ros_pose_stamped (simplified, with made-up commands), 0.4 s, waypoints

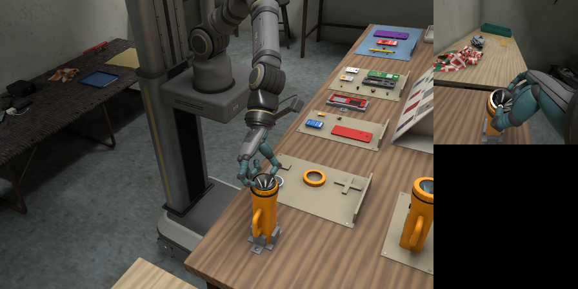R 490 -403 955, 50 -17 -85, -32 -95 0, 26, tips 14 13 91, 13 66 92, 5 37 56. Camera 766 -883 1460, -51 63 -59, 81 58 -8
pose: {position: {x: 0.4901, y: -0.4030, z: 0.9548}, orientation: {x: 0.949, y: -0.158, z: 0.270, w: 0.043}}
gripper: {position: 0.0259}
thumb: {thumb_x: 0.0135, thumb_y: 0.0130, thumb_z: 0.0907}
index: {index_x: 0.0135, index_y: 0.0664, index_z: 0.0916}
middle: {middle_x: 0.0053, middle_y: 0.0368, middle_z: 0.0563}

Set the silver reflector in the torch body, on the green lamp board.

pose: {position: {x: 0.4902, y: -0.4029, z: 0.9509}, orientation: {x: 0.949, y: -0.158, z: 0.270, w: 0.042}}
gripper: {position: 0.0232}
thumb: {thumb_x: 0.0135, thumb_y: 0.0141, thumb_z: 0.0907}
index: {index_x: 0.0136, index_y: 0.0645, index_z: 0.0915}
middle: {middle_x: 0.0053, middle_y: 0.0368, middle_z: 0.0571}
